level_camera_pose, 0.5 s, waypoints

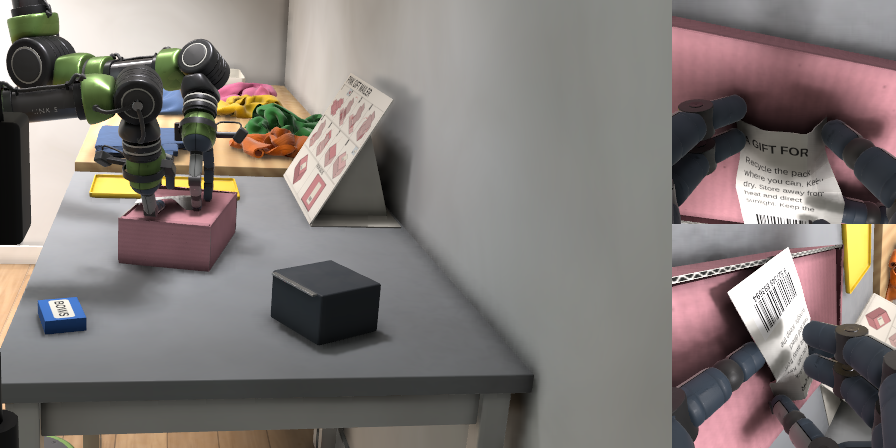R -274 393 1478, 6 59 81, 5 -81 59, 23, tips 0 -20 145, 12 20 146, -12 19 147. L -214 408 1521, 3 100 0, 2 0 -100, 46, tips 0 32 145, 12 -31 146, -12 -31 147. Base. Camera 1284, 2 28 96, 100 -7 0
R431598619506559581505419559023t500500500i500500500m500500500 L446602630503600500502500400046t500500500i500500500m500500500 B500500500

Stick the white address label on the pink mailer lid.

R432598622506559581505419559016t500505500i500496501m500495501 L446603630503600502502502400047t500501501i500499500
